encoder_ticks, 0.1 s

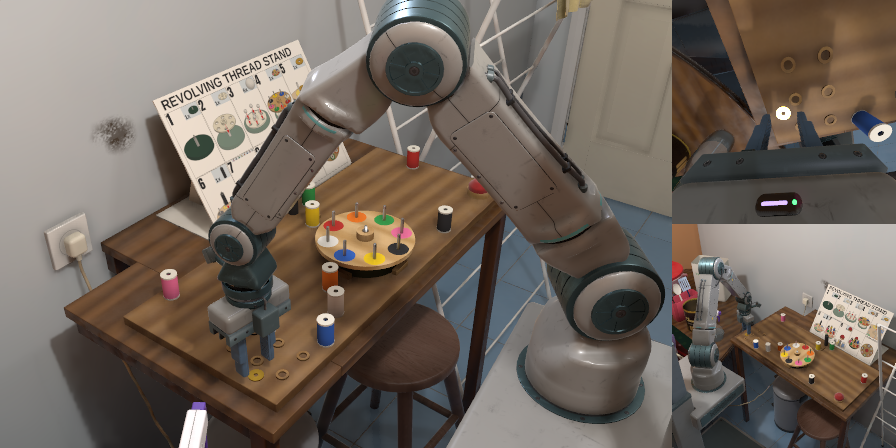R joints -31 34 -14 115 14 33 23, 486 154 832, -1 -1 -100, -25 -97 1, 37. Torso joints 487. Camera -14 781 1580, 42 -73 -54, -86 -50 0
1691,2435,1889,3359,2204,2421,2307,37,487

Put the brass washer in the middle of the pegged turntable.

1691,2439,1891,3360,2206,2417,2307,37,487
